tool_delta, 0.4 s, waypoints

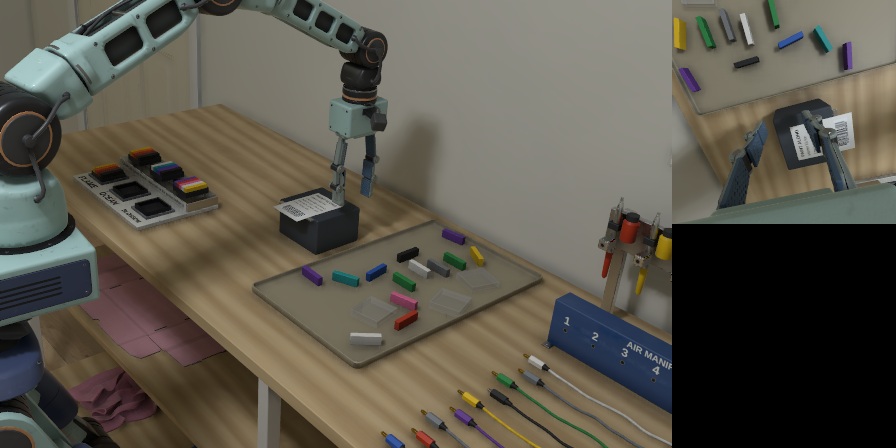R 70 655 1447, 0 100 0, -76 0 -65, 60. Base. Camera 1533, 3 45 89, 100 -6 0

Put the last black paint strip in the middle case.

R587460518501500500500
